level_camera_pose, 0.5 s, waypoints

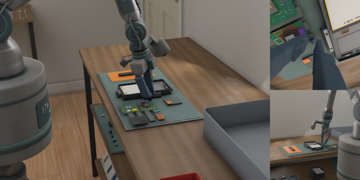R 30 654 1538, 18 98 8, 41 -15 90, 18. Base. Camera 706, -1 39 92, 100 4 0
R507664634518598508541485590018 B500500500

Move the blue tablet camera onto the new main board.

R507664633506598519489482598014
